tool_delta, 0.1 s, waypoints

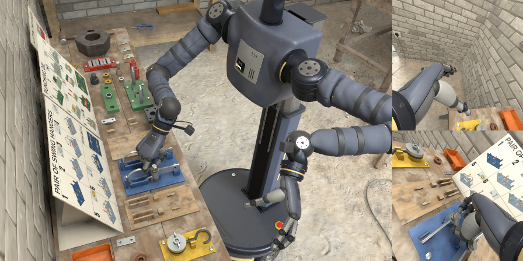R -115 964 821, 0 100 -1, -63 0 -78, 4, tips 18 33 106, 18 60 108, 7 43 65, -10 41 58, -21 41 52. L 182 778 488, -73 61 -31, -49 -15 86, 96, tips 15 12 123, 21 -106 124, 4 -106 125, -13 -107 122, -28 -104 102. Base. Camera 1025, 2 69 72, 100 -3 0

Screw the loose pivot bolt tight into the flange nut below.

R500500500500499501496t500505497i501492496m500501498r500501498l500500499 L500500499499500501500 B500500500
